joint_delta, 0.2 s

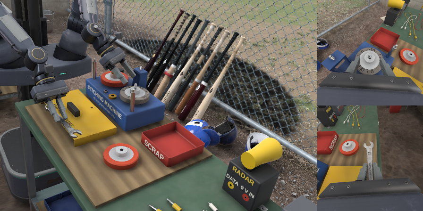R joints -1 46 11 92 71 -20 90, 675 -119 128, 74 11 -66, 14 -99 0, 17. L joints -44 41 -33 103 -75 36 -70, 587 184 185, 64 42 -64, 55 -83 0, 60. Torso joints 437. Base. Camera 1578 -410 736, -69 53 -50, 55 83 11

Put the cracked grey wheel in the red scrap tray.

R500500500500499500501483 L504497498500495495498500 B500500500
